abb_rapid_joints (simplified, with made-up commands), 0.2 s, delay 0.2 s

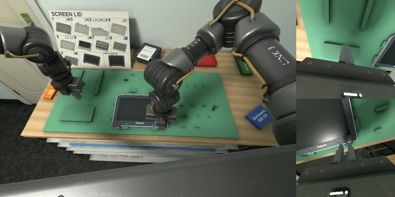R joints 92 7 -114 128 -69 -13 42, 342 -88 63, 0 1 -100, -23 -97 0, 14. L joints 103 32 -127 103 -58 4 -35, 513 270 84, 0 0 -100, -23 -97 0, 0. Torso joints 809. Base. Head -7 58. Camera 120 -13 630, 53 -6 -85, -13 -99 0
T_ROB_R: MoveAbsJ [91.8,6.6,-114.2,127.6,-69.3,-12.8,41.7], v10, fine, tool0;
T_ROB_R: g_MoveTo 14.2;
T_ROB_L: MoveAbsJ [102.8,32.1,-127.2,103.3,-58.2,3.9,-34.6], v10, fine, tool0;
T_ROB_L: g_MoveTo 0.0;
Set_torso [808.6];
Set_base [0.0,0.0,0.0];
Set_head [-7.2,57.7];

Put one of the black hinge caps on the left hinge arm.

T_ROB_R: MoveAbsJ [91.8,6.9,-114.2,127.7,-69.2,-12.9,41.4], v20, fine, tool0;
T_ROB_L: MoveAbsJ [102.8,32.0,-127.2,103.5,-58.3,3.9,-34.4], v20, fine, tool0;
Set_base [0.0,0.0,0.1];
Set_head [-7.0,57.7];
